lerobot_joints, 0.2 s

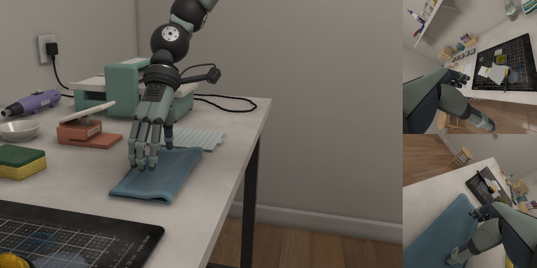R joints 122 38 -9 90 -28 -18 -72, 511 -345 37, 0 2 -100, 71 71 2, 81, tips 12 -11 103, 18 86 105, 3 89 106, -11 90 102. L joints 138 -14 63 56 71 -25 -19, 558 -70 370, 0 0 -100, -100 0 0, 81, tips 13 10 103, 18 -89 104, 3 -89 105, -11 -90 102. Torso joints 719. Camera 747 209 275, -47 -82 -32, -87 49 1
{"right_j1.pos": 121.6, "right_j2.pos": 37.7, "right_j3.pos": -8.8, "right_j4.pos": 89.6, "right_j5.pos": -28.3, "right_j6.pos": -18.1, "right_j7.pos": -71.8, "right_grip.pos": 100, "right_thumb_x.pos": 12.1, "right_thumb_y.pos": -10.7, "right_thumb_z.pos": 103.1, "right_index_x.pos": 17.6, "right_index_y.pos": 85.6, "right_index_z.pos": 105.4, "right_middle_x.pos": 3.2, "right_middle_y.pos": 89.1, "right_middle_z.pos": 105.5, "right_ring_x.pos": -10.8, "right_ring_y.pos": 89.8, "right_ring_z.pos": 101.8, "left_j1.pos": 138.3, "left_j2.pos": -14.2, "left_j3.pos": 63.2, "left_j4.pos": 55.5, "left_j5.pos": 71.1, "left_j6.pos": -25.4, "left_j7.pos": -18.6, "left_grip.pos": 100, "left_thumb_x.pos": 12.6, "left_thumb_y.pos": 10.3, "left_thumb_z.pos": 103.3, "left_index_x.pos": 17.8, "left_index_y.pos": -89.0, "left_index_z.pos": 104.3, "left_middle_x.pos": 3.4, "left_middle_y.pos": -89.5, "left_middle_z.pos": 105.3, "left_ring_x.pos": -10.6, "left_ring_y.pos": -90.1, "left_ring_z.pos": 102.1, "t1.pos": 719.5}

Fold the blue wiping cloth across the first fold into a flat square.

{"right_j1.pos": 120.3, "right_j2.pos": 37.8, "right_j3.pos": -8.2, "right_j4.pos": 88.9, "right_j5.pos": -28.6, "right_j6.pos": -17.6, "right_j7.pos": -71.9, "right_grip.pos": 100, "right_thumb_x.pos": 12.2, "right_thumb_y.pos": -11.0, "right_thumb_z.pos": 103.7, "right_index_x.pos": 17.8, "right_index_y.pos": 89.1, "right_index_z.pos": 103.9, "right_middle_x.pos": 3.2, "right_middle_y.pos": 89.3, "right_middle_z.pos": 105.5, "right_ring_x.pos": -10.7, "right_ring_y.pos": 90.0, "right_ring_z.pos": 101.7, "left_j1.pos": 138.3, "left_j2.pos": -14.1, "left_j3.pos": 63.2, "left_j4.pos": 55.6, "left_j5.pos": 71.1, "left_j6.pos": -25.4, "left_j7.pos": -18.6, "left_grip.pos": 100, "left_thumb_x.pos": 12.6, "left_thumb_y.pos": 10.3, "left_thumb_z.pos": 103.3, "left_index_x.pos": 17.8, "left_index_y.pos": -89.0, "left_index_z.pos": 104.3, "left_middle_x.pos": 3.4, "left_middle_y.pos": -89.5, "left_middle_z.pos": 105.3, "left_ring_x.pos": -10.6, "left_ring_y.pos": -90.1, "left_ring_z.pos": 102.1, "t1.pos": 719.5}
